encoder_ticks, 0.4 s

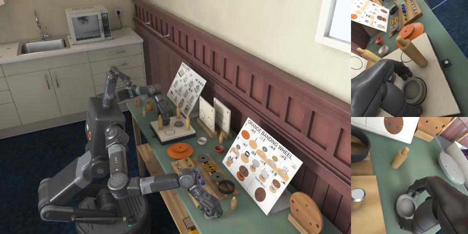R joints 138 107 -111 86 -115 65 -155, 388 -723 16, 0 0 -100, 74 -68 0, 47, tips 15 17 124, 24 79 125, 6 78 125, -10 41 62, -21 40 56. L joints 88 44 -60 119 92 -74 -6, 446 68 60, -2 -2 -100, -22 98 -1, 64, tips 15 -7 124, 24 -87 126, 6 -86 125, -9 -40 61, -22 -40 56. Torso joints 115. Base. Camera -83 -1591 1120, 30 81 -51, 93 -37 -4
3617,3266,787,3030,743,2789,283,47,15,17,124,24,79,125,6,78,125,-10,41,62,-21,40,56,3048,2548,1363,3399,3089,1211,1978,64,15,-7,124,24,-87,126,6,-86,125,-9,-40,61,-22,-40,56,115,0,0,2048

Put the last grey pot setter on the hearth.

3614,3251,874,3043,754,2875,268,34,15,24,123,23,73,124,6,76,124,-10,41,58,-21,40,53,3076,2580,1399,3396,3151,1171,1950,64,15,-8,124,24,-86,126,6,-86,125,-10,-40,66,-22,-40,59,116,0,0,2048
